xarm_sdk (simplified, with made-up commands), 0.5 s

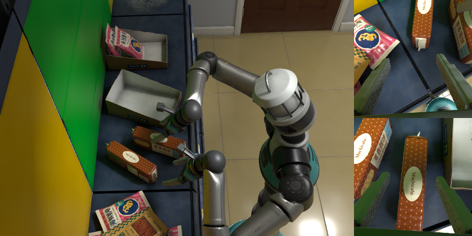R 452 -131 1319, 53 -21 -82, -38 -92 -1, 75. L 404 60 1353, 58 -27 -77, -42 -91 0, 75. Camera 358 757 2643, 2 -58 -81, -100 2 -3
right.set_servo_cartesian([451.5, -130.9, 1319.3, -179.6, -35.0, -22.7])
right.set_gripper_position(798)
left.set_servo_cartesian([404.3, 60.4, 1353.2, -179.9, -39.8, -24.9])
left.set_gripper_position(797)

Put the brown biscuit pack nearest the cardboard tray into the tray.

right.set_servo_cartesian([463.0, -136.0, 1284.6, -179.6, -35.0, -22.7])
right.set_gripper_position(679)
left.set_servo_cartesian([404.4, 60.3, 1353.3, -179.9, -39.8, -24.9])
